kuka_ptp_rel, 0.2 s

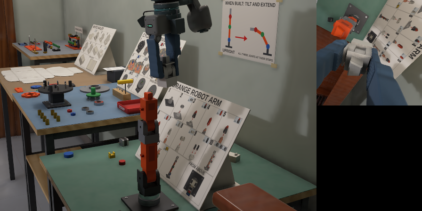R joints 19 52 68 0 55 55, 710 -226 366, 9 -3 -100, 96 28 8, 40. Torso joints 319. Base. Camera 212 -1135 567, 43 86 -27, 89 -45 0

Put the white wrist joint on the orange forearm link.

PTP_REL {A1 2.11, A2 -2.09, A3 2.81, A4 0.33, A5 1.88, A6 6.73}
GRIP(0.4)
